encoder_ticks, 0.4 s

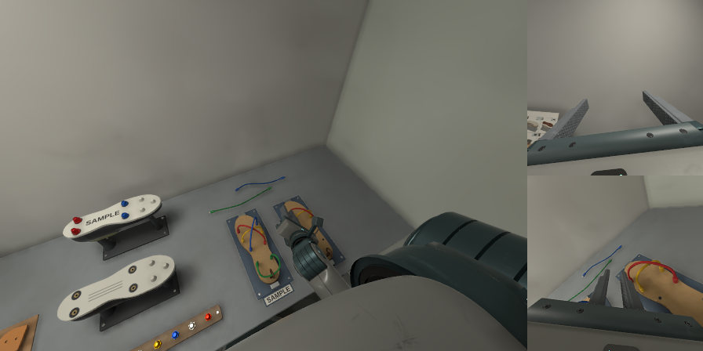R joints -28 8 -10 136 -31 -57 78, 434 -292 947, 82 -28 -49, -55 -62 -56, 25. L joints -28 43 67 144 -107 52 23, 428 511 1356, 99 -9 -7, -7 -96 28, 128. Torso joints 879. Base. Head -27 49. Camera 119 -34 1602, 59 -30 -75, -45 -89 0
1732,2144,1933,3601,1690,1403,2936,25,1729,2532,2814,3686,834,2645,2307,128,879,0,0,2048,1742,2600

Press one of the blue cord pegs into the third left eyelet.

2024,2223,1984,3490,2185,1151,2945,25,1729,2532,2814,3685,835,2644,2306,128,878,0,0,2048,1743,2600
